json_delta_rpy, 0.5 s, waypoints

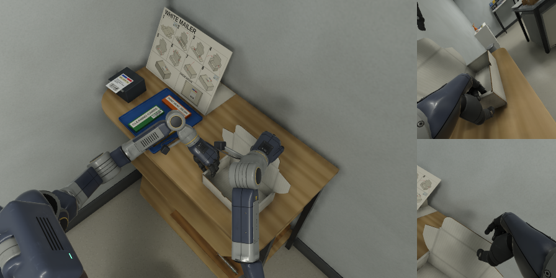R 683 -52 1132, 36 25 -90, 91 11 40, 23, tips 15 20 124, 15 73 126, 6 43 74, -10 40 66, -22 39 59. L 604 104 895, 6 -19 -98, -16 97 -20, 11, tips 15 -28 124, 15 -65 126, 6 -43 74, -10 -40 66, -21 -39 60. Base. Camera 138 -393 2019, 41 43 -80, 73 -68 0

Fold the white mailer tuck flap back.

{"right": {"position": {"x": 19.5, "y": 13.5, "z": 7.3}, "rotation": {"roll": 1.5, "pitch": -1.4, "yaw": -6.5}, "grip": 0.23, "thumb": {"thumb_x": 0.3, "thumb_y": 0.3, "thumb_z": -0.2}, "index": {"index_x": 0.2, "index_y": -0.4, "index_z": -0.5}, "middle": {"middle_x": 0.0, "middle_y": 0.1, "middle_z": 0.3}, "ring": {"ring_x": -0.1, "ring_y": 0.1, "ring_z": -0.4}, "little": {"little_x": 0.2, "little_y": -0.1, "little_z": 0.0}}, "left": {"position": {"x": 1.0, "y": -1.4, "z": -16.8}, "rotation": {"roll": 1.0, "pitch": 1.6, "yaw": -0.1}, "grip": 0.13, "thumb": {"thumb_x": -0.1, "thumb_y": 0.5, "thumb_z": 0.0}, "index": {"index_x": -0.1, "index_y": 0.1, "index_z": 0.0}, "middle": {"middle_x": -1.0, "middle_y": -4.0, "middle_z": 10.0}, "ring": {"ring_x": 0.0, "ring_y": 0.2, "ring_z": -0.8}, "little": {"little_x": 0.3, "little_y": 0.1, "little_z": 0.0}}, "base": {"forward": -0.1, "left": 0.1, "turn_left": 0.0}}
